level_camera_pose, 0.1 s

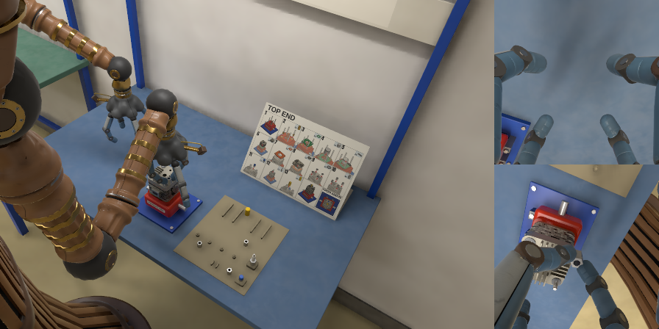R -169 893 839, 1 100 0, -83 1 -56, 9, tips 0 -14 178, 121 0 175, 0 14 178, -116 0 177. L -373 993 1160, 0 100 0, -63 0 78, 101, tips 0 60 179, 61 0 179, 0 -60 179, -60 0 179. Base. Camera 1108, 6 69 72, 100 -9 0
R458723460501600500417501444009t500500500i500500500m500500500r500500500 L407748540500600500437500578101t500500500i500500500m500500500r500500500 B500500500

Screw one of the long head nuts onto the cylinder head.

R455723462500600500419500441000t500509495m500487492 Li501500500
